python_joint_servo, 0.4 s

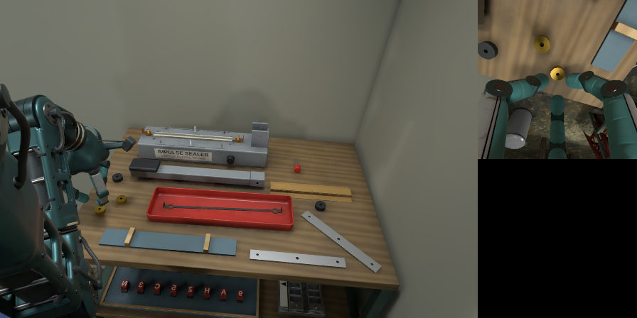R joints -21 6 128 -22 -99 -155, 416 83 57, 0 0 -100, -97 25 0, 26, tips 0 -21 153, 19 11 152, -18 10 153. Torso joints 652. Base. Camera -88 -205 574, 78 -3 -63, 0 -100 4
arm.servo_j([-0.363, 0.113, 2.227, -0.388, -1.728, -2.709])
arm.gripper.move(0.026)
arm.move_thumb(0.000, -0.021, 0.153)
arm.move_index(0.019, 0.011, 0.152)
arm.move_middle(-0.018, 0.010, 0.153)
torso.move(0.652)
base.move(0.000, 0.000, 0.000)

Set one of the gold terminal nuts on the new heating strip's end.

arm.servo_j([-0.356, 0.049, 2.145, -0.374, -1.586, -2.652])
arm.move_thumb(0.000, -0.021, 0.152)
arm.move_middle(-0.018, 0.011, 0.152)
